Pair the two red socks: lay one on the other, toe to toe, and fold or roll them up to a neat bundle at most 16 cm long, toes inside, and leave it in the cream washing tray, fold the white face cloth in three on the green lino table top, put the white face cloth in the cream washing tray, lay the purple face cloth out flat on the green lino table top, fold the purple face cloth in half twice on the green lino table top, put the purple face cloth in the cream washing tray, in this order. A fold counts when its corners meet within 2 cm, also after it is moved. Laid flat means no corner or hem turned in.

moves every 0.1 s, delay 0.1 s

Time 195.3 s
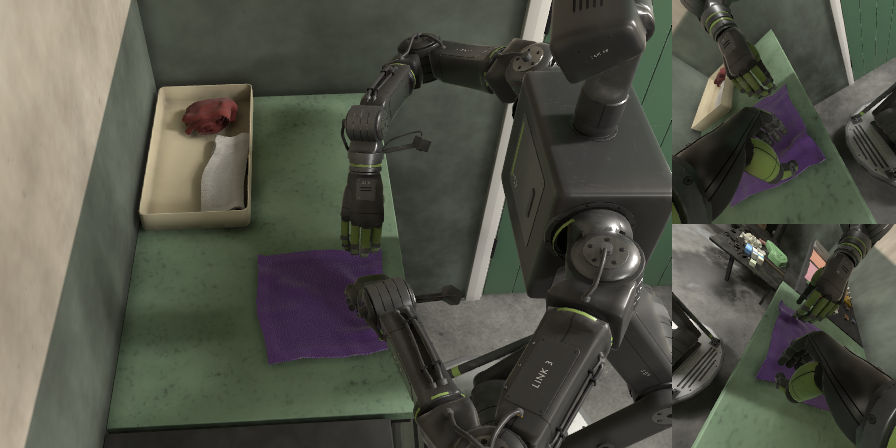C547 R511759481500600500496500400025t515531623i521570625m504573625r488575621l472577609e541722573 L514758434500600500516500401038t515475624i521421625m504423625r488425621l473423609e541701340

R493493500500515500500 L493493499500485500500e500495500
R494496500500517500500 L494497500500484500500
R494498500500517500500 L494498500500484500500
R494498500500516500500 L494498500500484501500
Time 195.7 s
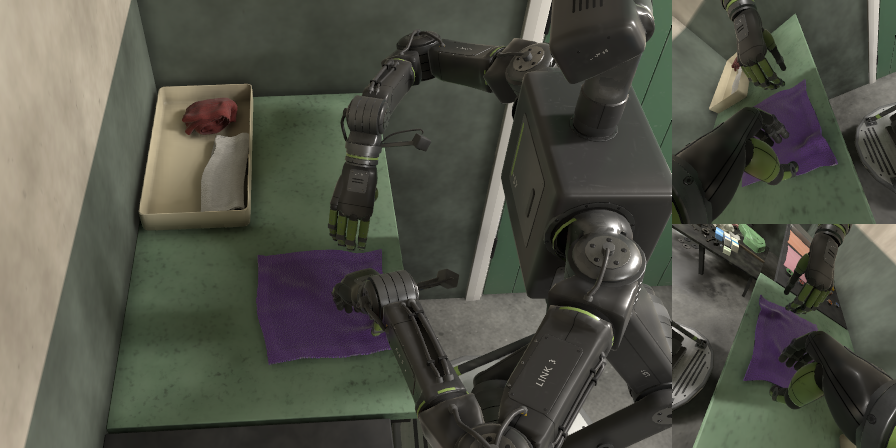C547 R508755481500600500475500403039t514520625i521574625m504574625r488575621l472577609e540721573 L510755434500600500536500407039t515480625i521426625m504426625r488425621l473423609e541699339

R494498500500516500500 L494498499500483501500
R494498500500517501500 L494498499500483500500
R495498500499517501500 L494497500500484500500
R495498500500517500500 L495498500500484500500
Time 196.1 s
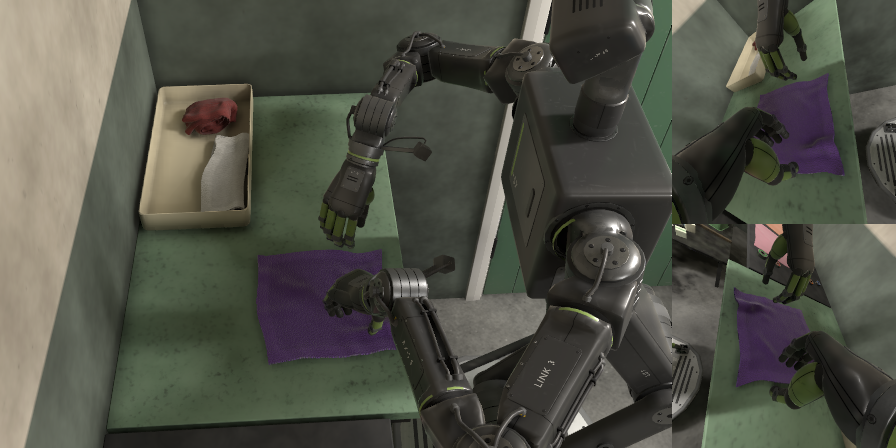C547 R504755481500600500452501413040t514520625i521574626m504574625r488575621l472577609e540722573 L507754433500600500558500419040t515481625i521426625m504426625r488425621l473423609e540700340

R494498500500517500500 L495498500500483500500
R494497499500516501500 L494498500500483500500
R494497500500517500500 L494498500499483500500
R494498500500517500500 L495498500499484500500e489501509
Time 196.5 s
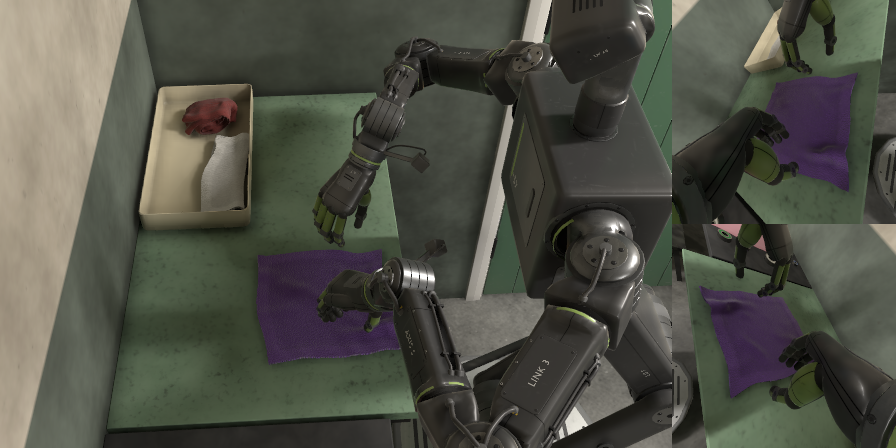C547 R502754481500600500431500428040t514520625i521574626m504574625r488575621l472577609e539724571 L504754433500600501577500436040t515481625i521426625m504426625r488425621l473423609e538702342

R495498500500516500500 L495497500500484501500e490500508
R495498499500516500500 L495498500500484501500
R495498500500515501500 L496498500500486500500
R497498500500511501500 L496498500500489500500
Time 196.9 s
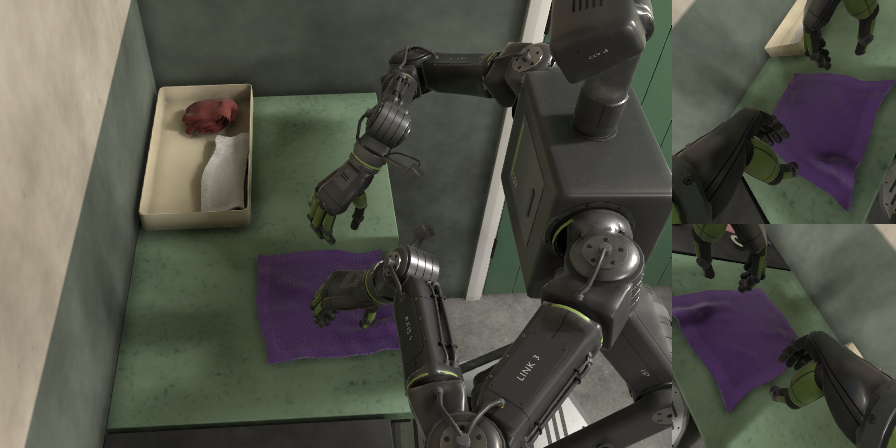C547 R499754481501600500415500447040t514520625i521574626m504574625r488575621l472577609e536727566 L501753433500600500590500457040t515481625i521426625m504426625r488425621l473423609e533703346

R499499500500507500500 L498499500500493500500
R500499500 L500499500499497500500
hold
hold
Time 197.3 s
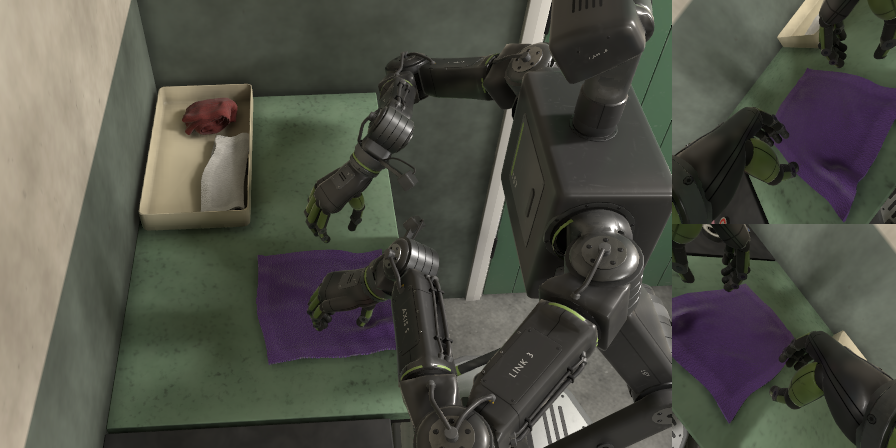C547 R497754481500600500409500458040t514520625i521574626m504574625r488575621l472577609e534728564 L500753433500600500595500468040t515481625i521426625m504426625r488425621l473423609e531704348

hold
hold
hold
L501500501
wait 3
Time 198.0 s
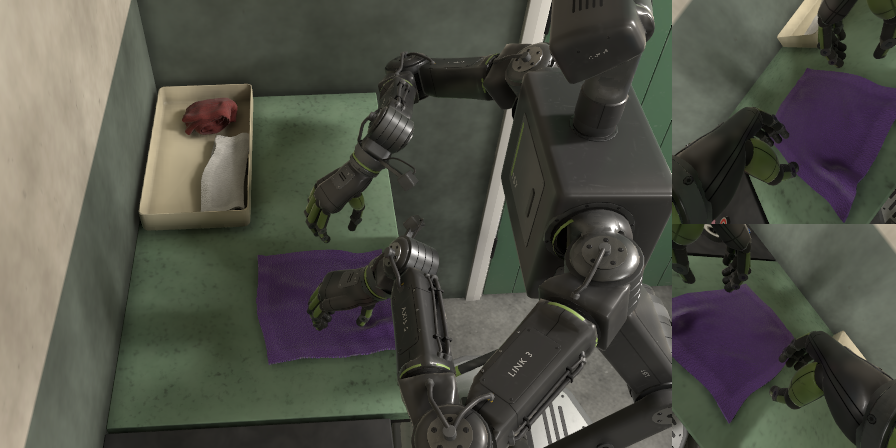C547 R497753481500600500409500458040t514520625i521574626m504574625r488575621l472577609e534728564 L500753433500600500595500467040t515481625i521426625m504426625r488425621l473423609e531704349

R503500501501497500500 L503500499499504500500
R505501501503492500500 L506501498498508500500
R508502501504487500500 L509502496497512500500
R510503502504484500500 L511503494496515499500
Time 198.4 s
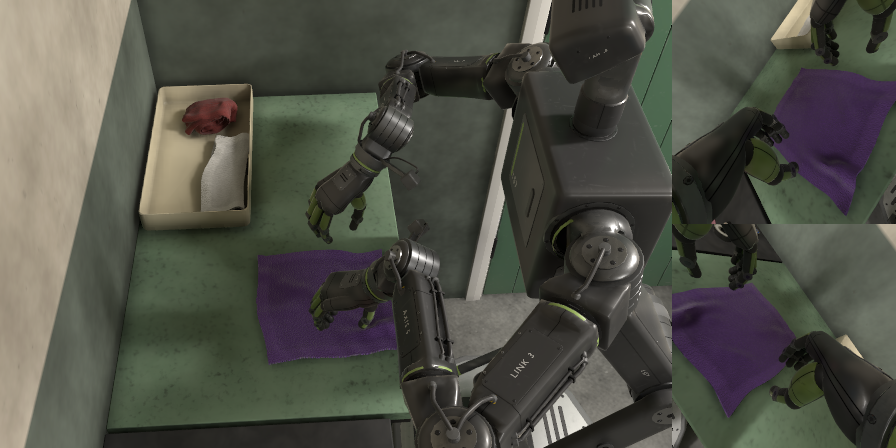C547 R498754481500600503413501450040t514520625i521574626m504574625r488575621l472577609e535727565 L501754432500600497592499460040t515481625i521426625m504426625r488425621l473423609e532704348

R511504502504483500500 L512503494496517499500
R511504502505483500500 L512503494496517499500
R510503502505483500500e501491506 L512503494496517499500
R510503502504483499500 L512503495495518499500
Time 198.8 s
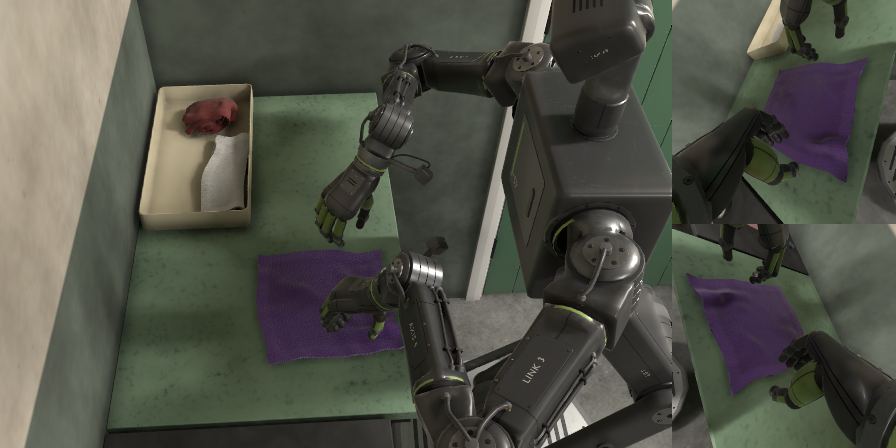C547 R503756483499600510429506430040t514520625i521574625m504574625r488575621l472577609e536725568 L506755429500600491578495438040t515481625i521426625m504426625r488425621l473423609e536702343

R511504503505483499500 L512504494495517499500
R511504502505483500500 L513504494496517499500
R511503502504483500500 L513503494496517499500
R511503502504483500500 L513504495495517500500e504493495
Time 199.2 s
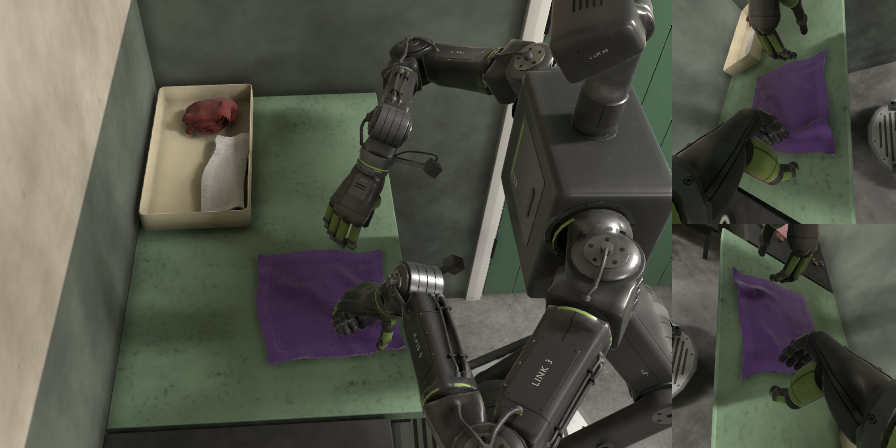C547 R507758484496599516449511415040t514520625i521574626m504574625r488575621l472577609e537722570 L511757427498599485559489420040t515481625i521426625m504426625r488425621l473423609e540700340

R510505502505484500500 L511505495495516500500
R509508502504486499500 L510507495496514499500
R506513501502491499500 L507513497498509499500
R503517501 L504517499499504500500
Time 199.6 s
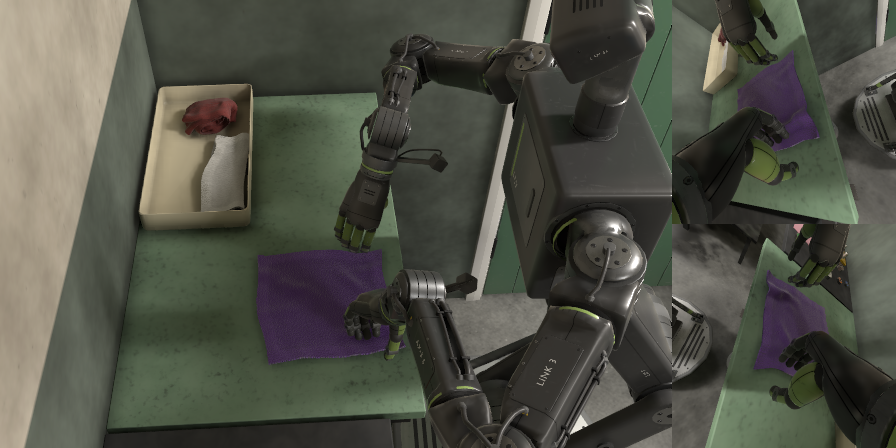C547 R511761485492598520470517406040t514520625i521574626m504574625r488575621l472577609e537721570 L515761424494598479540483410040t515481625i521426625m504426625r488425621l473423609e542698339

R502515501 L502515499
R502510501500500500500 L501510499500500500500
R502505502 L501505496
R502501504 L502501493
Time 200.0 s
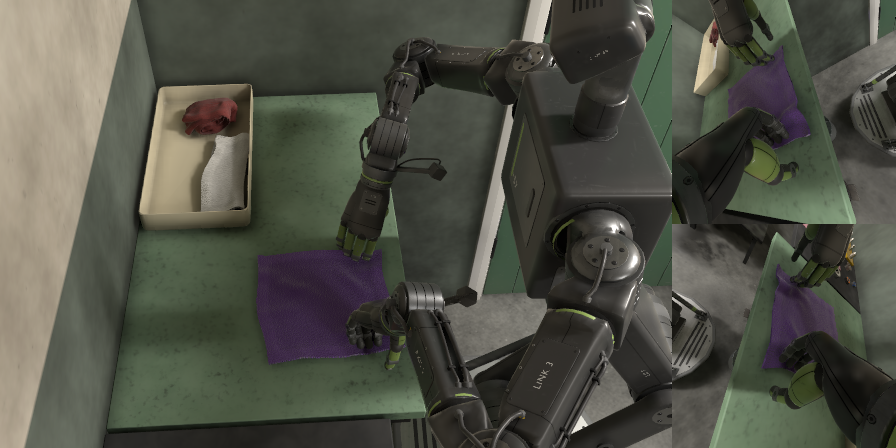C547 R511767485492598520471517406039t514520625i521574625m504574625r488575621l472577609e539724571 L516766424494598479538483409040t515481625i521426625m504426625r488425621l473423609e542701339

R502499505 L502499491
R501497504 L501496492
R500488503 L500488496500499500500
R499479501500502501500i500499500 L499479500500498500500
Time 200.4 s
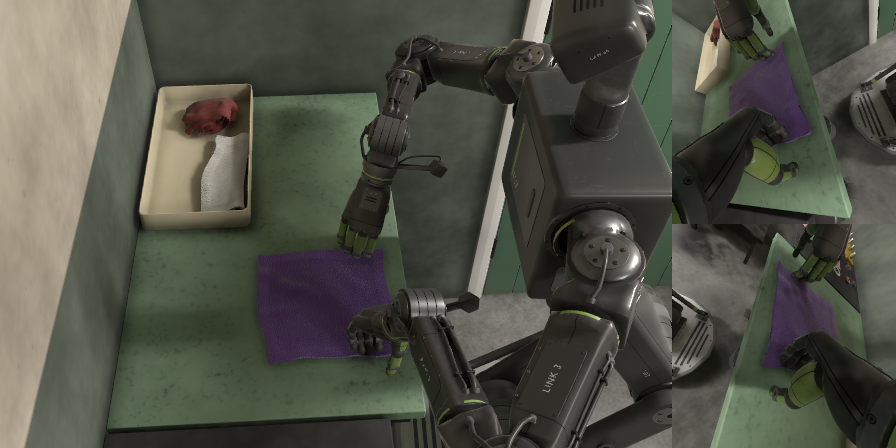C547 R511766486492598520471517406040t514520625i521575626m504574625r488575621l472577609e540723572 L516765421494598479539483409040t515481625i521426625m504426625r488425621l473423609e545701337

R497480498498507501500 L496480502501493500500
R494486496497512500500 L493486504503488500500
R491491495496516500500 L490491506504485501500
R489494495495517500500 L488494506505483501500
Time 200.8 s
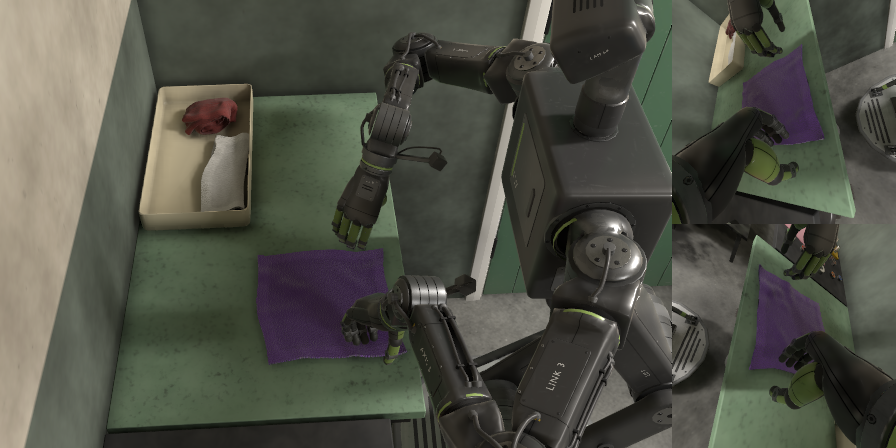C547 R509759485494598518459514410040t514519625i521574626m504574625r488575621l472577609e538721571 L514758422496598482550486414040t515481625i521426625m504426625r488425621l473423609e545698337

R490495495495517500500 L488495506505482501500
R490494495495517501500 L489495506504483501500e492500504
R490494495495517501500 L489494506504483501500
R490495495496517500500 L489494505504483501500
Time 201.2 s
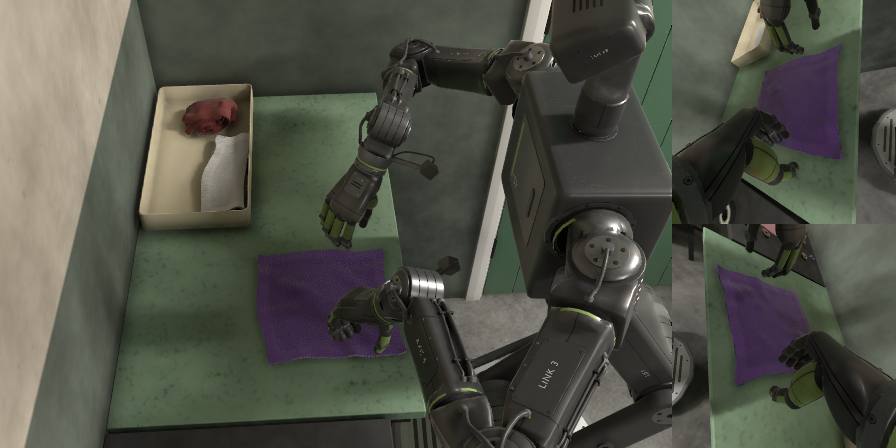C547 R504757483498599512437508423040t514519625i521574626m504574625r488575621l472577609e537723569 L508756425499599488571492430040t515481625i521426625m504426625r488425621l473423609e542699339

R490495495496518500500 L489495506505483501500
R490495495495518501500 L488495506505482501500
R491495495495517501500 L489495506504482501500
R491495495496516501500e493504492 L490495505504484501500
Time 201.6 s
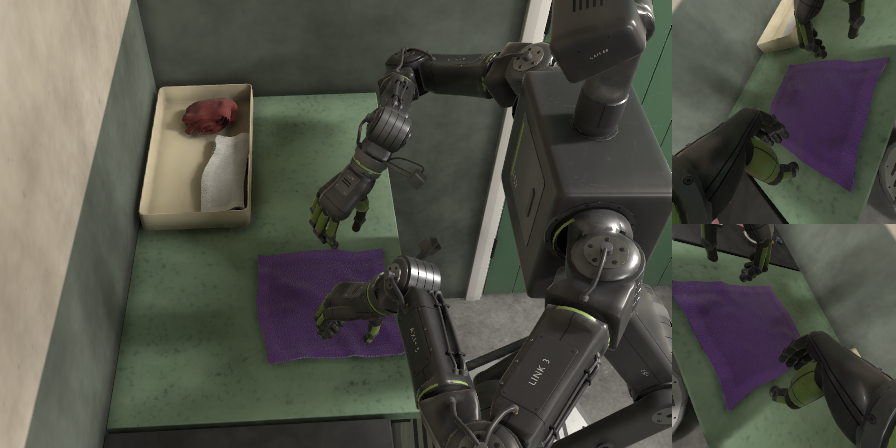C547 R499755480500600505418503442040t514519625i521574626m504574625r488575621l472577609e534726565 L503754427501600495587497451040t515481625i521426625m504426625r488425621l473423609e538701342

R493495497497513501500 L492495505504487501500
R495496497497510500500 L494497504502490501500
L498498502501495501500
hold
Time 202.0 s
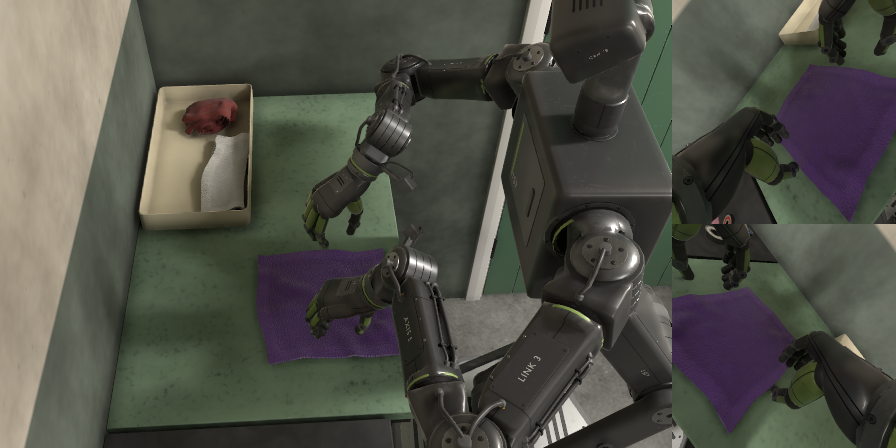C547 R496753478501600500409500458040t514519625i521574626m504574625r488575621l472577609e532727562 L499753429500600500594500467040t515481625i521426625m504426625r488425621l473423609e534703345

hold
hold
R498503500500503501500 L500503500500496500500
R494508500500507501500 L498508501500492501500
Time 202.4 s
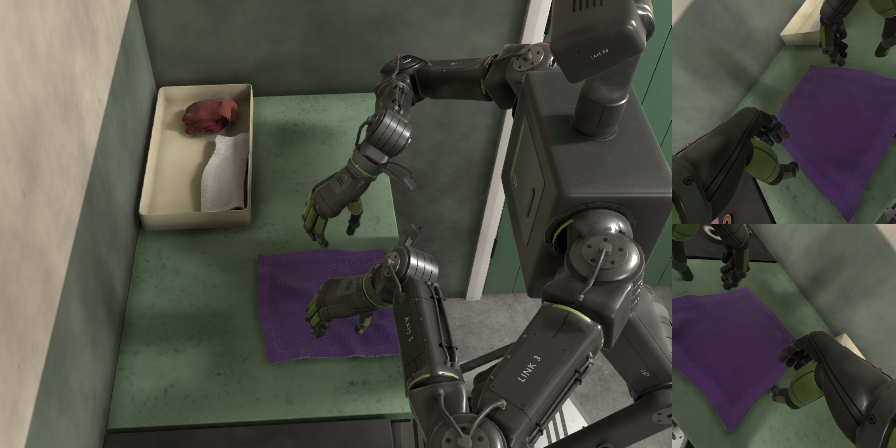C547 R496754478500600500409500458040t514519625i521574626m504574625r488575621l472577609e532728561 L499753429500600500595500468040t515481625i521426625m504426625r488425621l473423609e534703345

R491513500500510501500 L497513501500488501500
R489517500500513501500 L496517501500485501500e489511513
R488518500500513502500 L496518501500484502500
R489517500500512502500 L497517501500486502500
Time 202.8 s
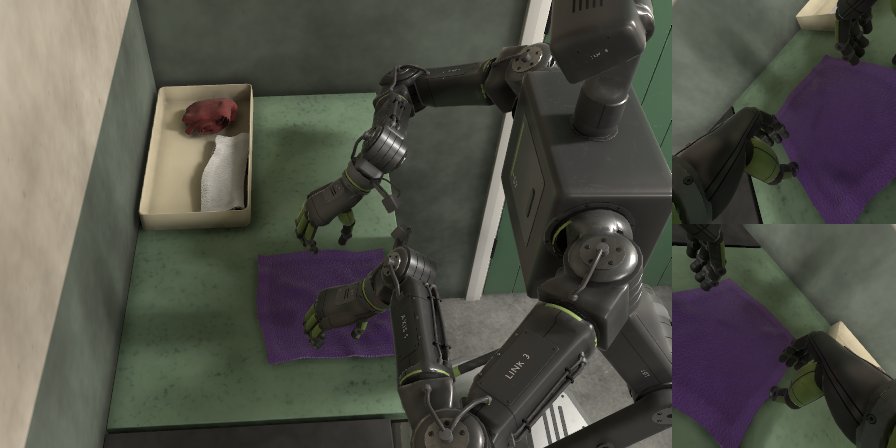C547 R491761478499600500403499476040t514519625i521574626m504574625r488575621l472577609e532733557 L497760430498600501599502490040t515481625i521426625m504426625r488425621l473423609e530709350

R494517500499508501500 L499517500499491501500
R498515501 L500515500499496500500
R500511501500501500500 L501511500
R501507500 L501507500
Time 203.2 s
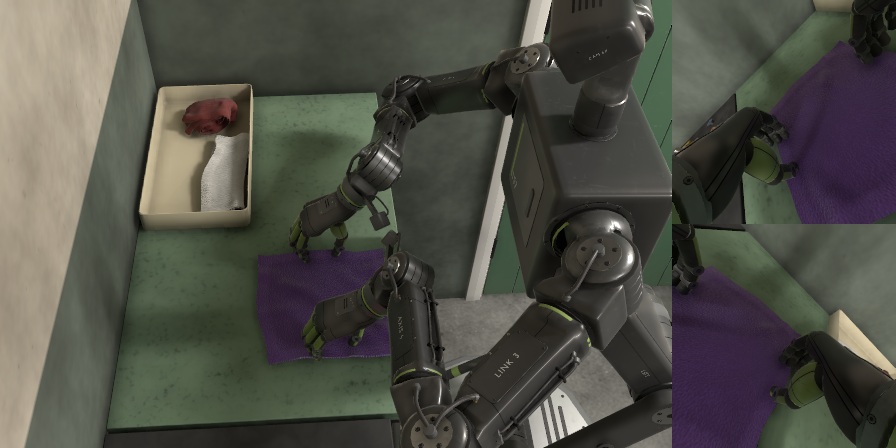C547 R489768478498600499401498483040t514519625i521574626m504574625r488575621l472577609e533736556 L496767430498600500600502499040t515481625i521426625m504426625r488425621l473423609e529713353

L501503500
Rt501500500 L501503500500500500500
hold
Li500499500
Rt501505500i500495500m500495500r500496500l500495500 Lt501495500i500504500m500504500r500505500l500504500
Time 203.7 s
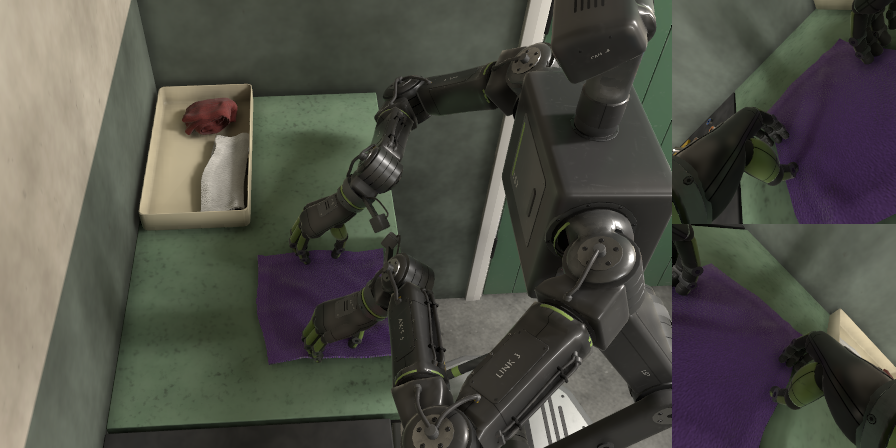C547 R489768478498600499401498484040t514519624i521574625m504574625r488575621l472577609e534736555 L496767430497600500600503499040t515481624i521426625m504426625r488425621l473423609e529714353

hold
Ri500494500m500495500r500496500l500495500 Lm500504500r500505500l500504500
Rt501506500i500494500m500495500r500496500l500495500 Lt501494500i500505500m500505500r500505500l500505500
Ri500494500m500495500r500496500l500495500 Li500505500r500505500
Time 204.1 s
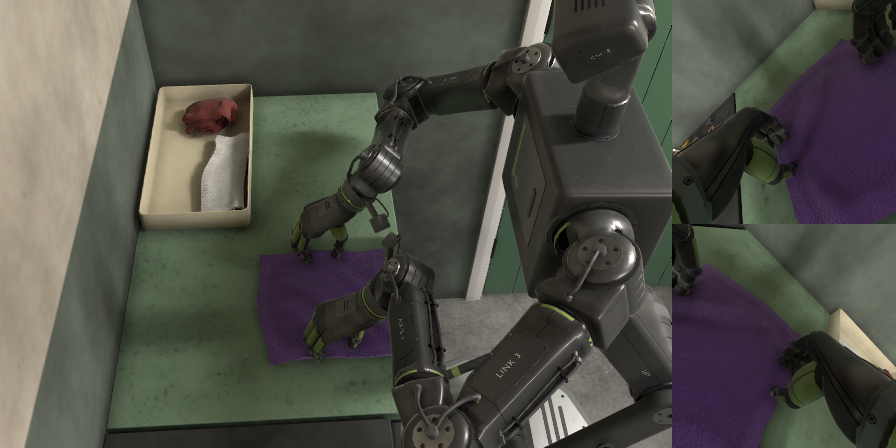C547 R489768478498600499401498484034t514520625i521569626m504570625r488571621l472571609e534736555 L496767430497600500600503499036t514480625i521429625m504429625r488430621l473427609e529714353

Rt501502500i500494500m500495500r499496500l500495500 Lt501499500i500505500m500505500r500505500l500505500
Ri500493500m500495500r499496500l500495500 Li500506500m500505500r500505500l500505500
Ri500493500m500495500r500496500l500495500 Li500506500m500505500r500505500l500505500
Ri500493500m500495500r500496500l500495500 Li500506500m500505500r500505500l500505500
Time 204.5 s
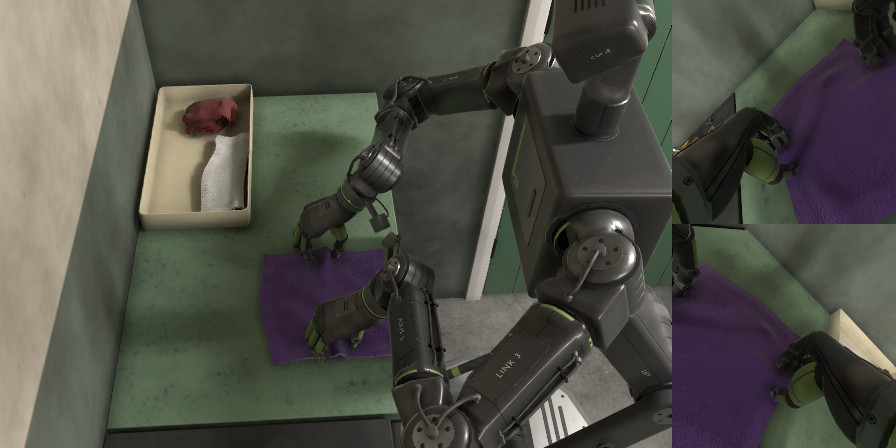C547 R489768478498600499401498484028t514520625i521563626m504564626r487566621l472565609e534736555 L496767430497600500600503499031t514481625i521434626m504435625r488437621l472434609e529714353

Ri500492499m500494500r500496500l500495500 Li500507500m500505500r500505500l500506500
Ri500491499m500494500r500496500l500495500 Li500507500m500505500r500505500l500505500
Ri500492499m500494500r500496500l500495500 Li500508499m500505500r500505500l500506500
Ri500493499m500494499r500496500l501495500 Li500509499m500505500r500505500l500506500
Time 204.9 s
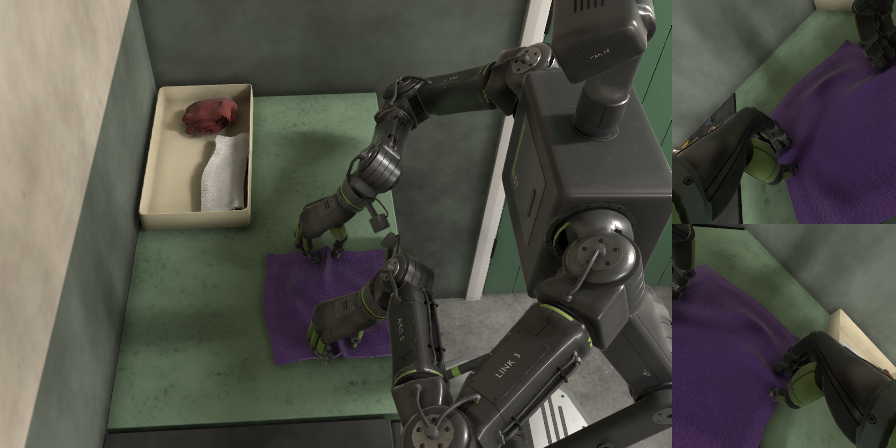C547 R488768478498600499401498484021t514519625i521555626m504557626r487561621l472559609e534736555 L496767430497600500600503499026t514481625i521440627m504440626r488443622l472440609e529714353

Ri500493499m500494500r500496500l501495500 Li500508499m500506500r500505500l500506500
Rm500495500r500496500l500495500 Li500507499m500506499r500505500l500506500
Rm500495500r500496500l500495500 Li500507499m500506500r500505500l501506500
Rt501507500m500499500r500493500l500496500 Li500506499m500505500r500505500
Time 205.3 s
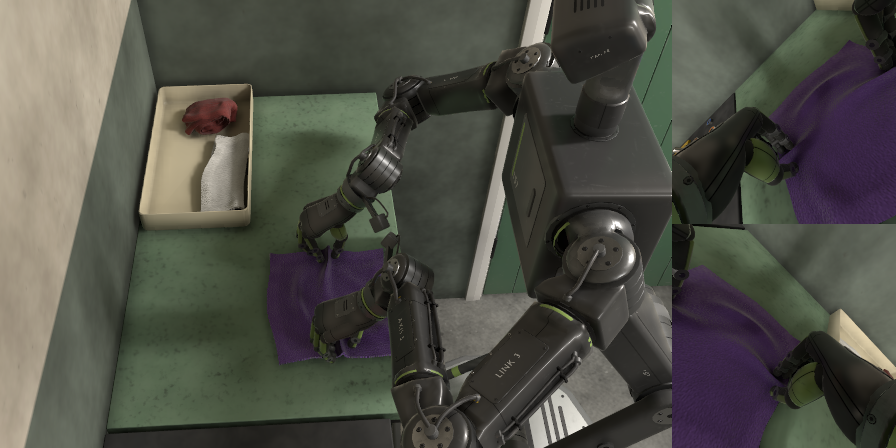C547 R489768478498600499401498484014t514520625i521546624m504551625r487556621l472553609e534736555 L496767430497600500600503499019t514481625i521448626m504446625r487449622l472448610e529714353

Rt502522496i499493497m500497498r500491500 Lm500505500
Rt504537489i498487494m501493496r500493500 Lt501492500i500501500m500501500
Rt506544481i497483490m501489494 Lt502477495i499507497m500504498
Lt504462488i498515493m501508496
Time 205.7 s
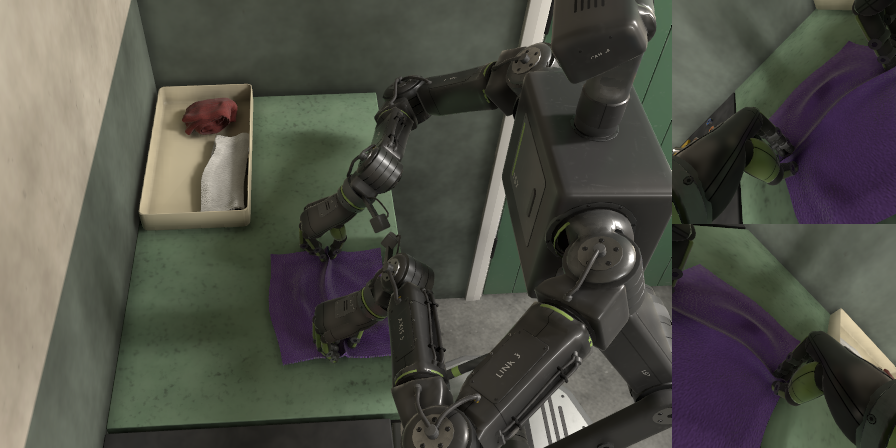C547 R489768478498600499401498484001t515529624i521543623m505546623r487547622l472549609e534736555 L496767430497600500600503499013t514479625i521453625m504451625r487453622l473451610e529714353

Rt505539482m500492497 Lt505457481i497520489m501511494
Lt505462483
Rt505539482m500491496 Lt504462483m500511495
hold
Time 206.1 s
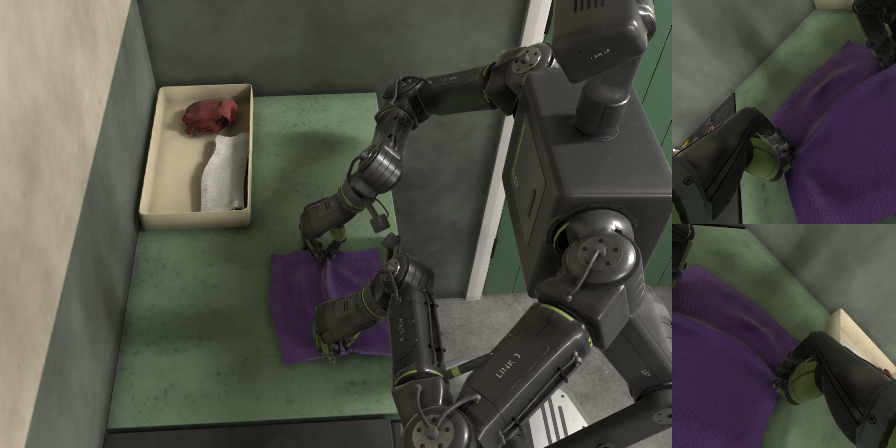C547 R489768478498600499401498484000t515530624i521545624m506545624r487547621l472549609e534736555 L496768430497600500600503499000t516469623i521454624m506452625r488453622l473451609e529714353

Lt504462482m499512494
hold
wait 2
R500498501 L501498499
R500492501 L501492499500500499500
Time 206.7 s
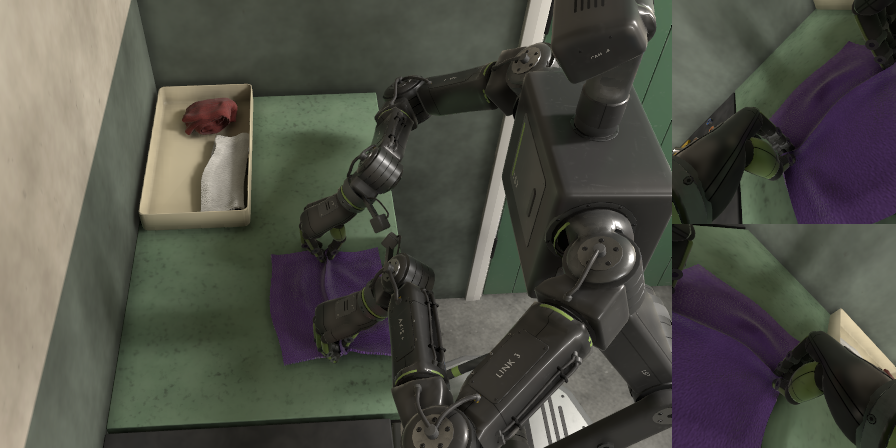C547 R489768478498600499401498484000t516531624i521545624m504544624r487547621l472549609e534736555 L496768430497600500600503499000t516468624i521454624m505453625r488453622l473451610e529714353

R499481501500500499500 L500482499500500499500t504462482
R497471500500500499500e487486497 L499472499500500499500
R492465499501500499500e483482494 L493465499500500499500e495478498
R485462499e481480491 L485462499500500499500e494475499
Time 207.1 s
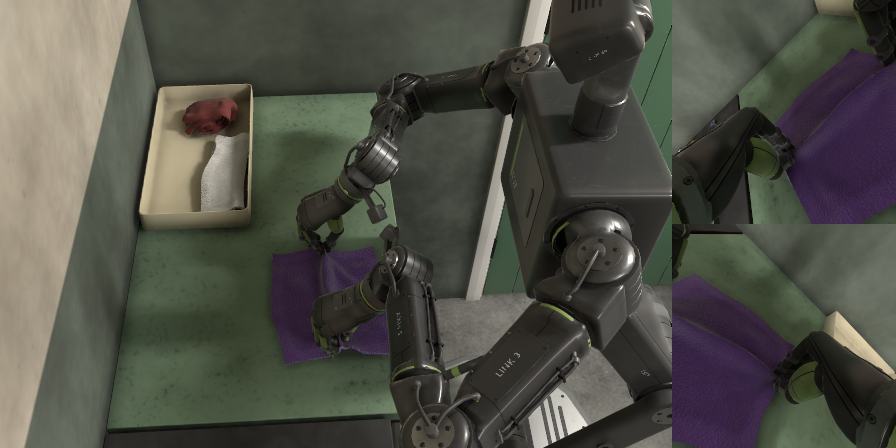C547 R488761478499600500401499484000t516531624i521545624m504544624r487547621l472549609e531733555 L496761429499600500600501499000t516468624i521453624m505452625r488453622l473451609e528710353

R478460498500500499500 L478460498
R473461498 L472460498t504462481
R469465499500501500500 L467465498500501500500
R466473499 L464473498
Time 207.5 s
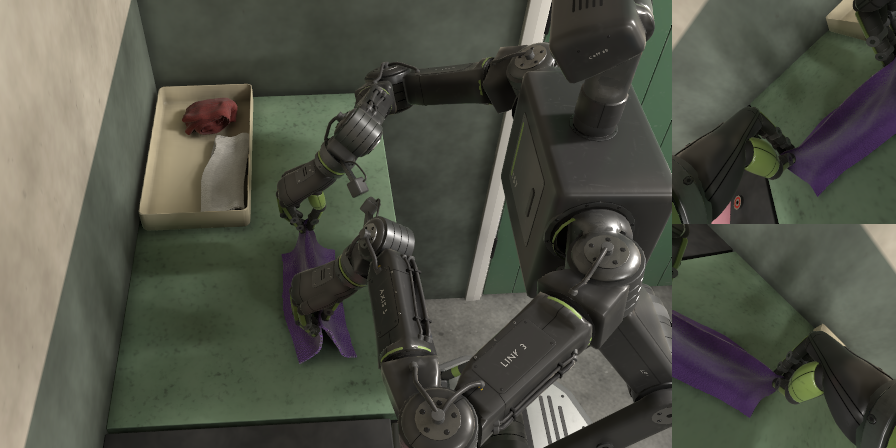C547 R478745478501600500401501484000t516531624i521545624m504544624r487547621l472549609e522724551 L486744428500600500600500499000t516467624i521453625m505452625r488453622l473451609e526700353

R462482500500502501500 L458482498500502500500
R459491500500503501500 L455491498500503500500e492494509
R457495501500504500500 L451495498500504501500e491496511
R457496501500504500500 L451497498500504501500e489499515
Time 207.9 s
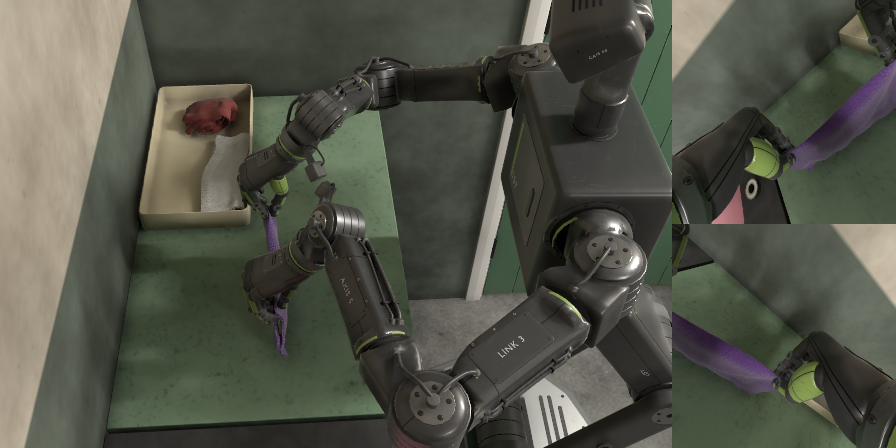C547 R459736477501600500401501487000t516531624i521545624m504544624r487547621l472549609e515717543 L465736427501600500600499495000t516467624i521453624m505452625r488453622l473451609e522695358

R459496501500504501500 L453497498500503501500e488498517
R462496501500503502500 L457497498500503501500
R473497501500502501500 L469497499
R483497501500502501500 L481497499500501501500
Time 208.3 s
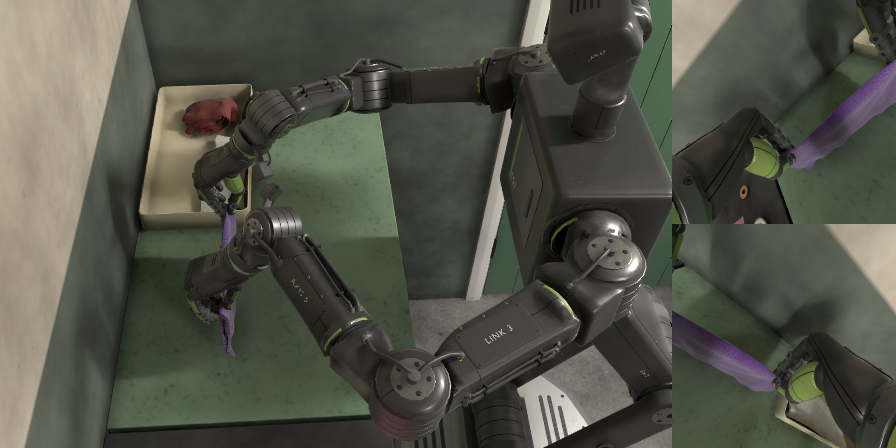C547 R443735477501600500400501492000t516531624i521545624m504544624r487547621l472549609e512714536 L447735427501600500600499490000t516467624i521453625m505452625r488453622l473451609e518695364

R493499501 L492499499
L499499500
R501498501 L501499501
R501499501
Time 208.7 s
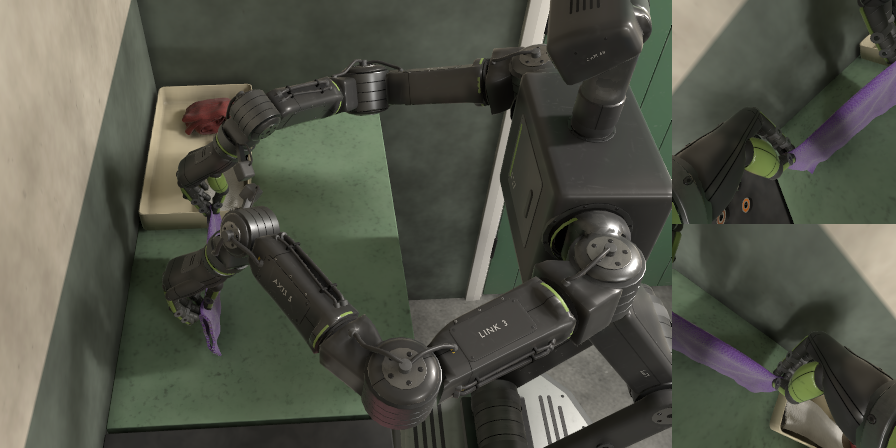C547 R438735477501600500400501493000t516531624i521545624m504544624r487547621l472549609e511712534 L441734426500600500599500489000t516467624i521453625m505452625r488453622l473451609e516695366

hold
hold
hold
hold
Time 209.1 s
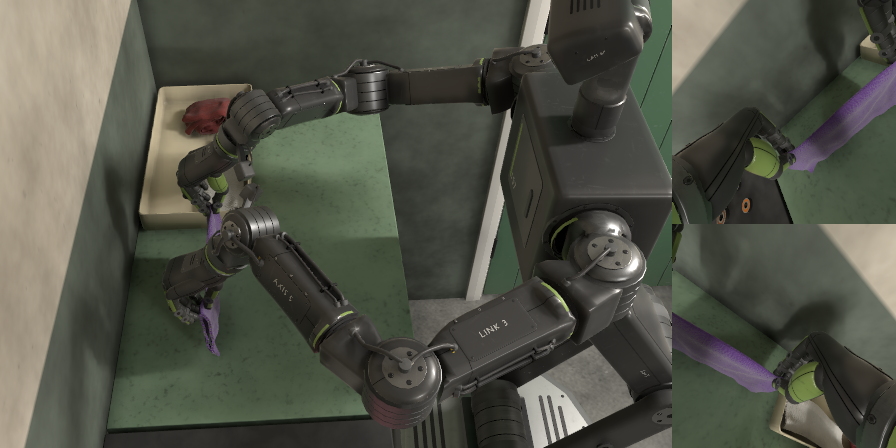C547 R438735477500600500400500493000t516531624i521545624m504544624r487547621l472549609e511712534 L441734427500600500599500489000t516467624i521453625m505452625r488453622l473451609e516695366

hold
hold
hold
hold
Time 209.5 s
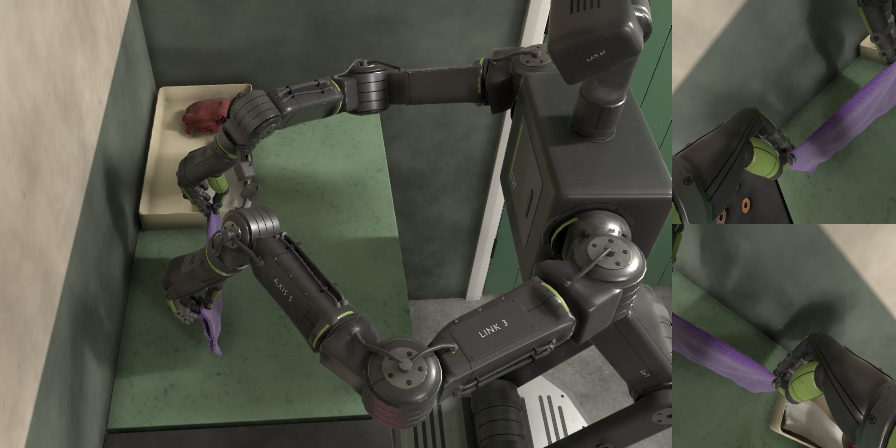C547 R438735477500600500400500493000t516531624i521545624m504544624r487547621l472549609e511712534 L441734427500600500599500489000t516467624i521453625m505452625r488453622l473451609e516695366

hold
hold
hold
hold
